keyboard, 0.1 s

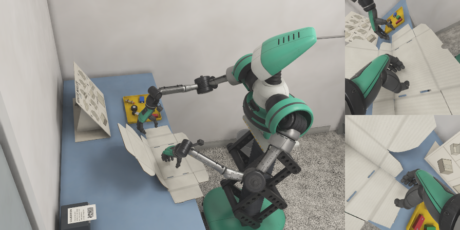R -83 1252 1463, 32 94 10, -88 33 -35, 56, tips 15 13 125, 21 84 126, 4 85 125, -13 86 122, -28 87 109. L 51 1259 1214, 1 100 0, 50 0 -86, 42, tips 15 -22 124, 21 -77 125, 4 -80 125, -13 -81 122, -27 -83 109. Base. Camera 2150, 2 62 79, 100 -3 0

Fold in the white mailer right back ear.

R> d2 f8 w1 z4 L> a1 f9 z10 index 0 0 -1
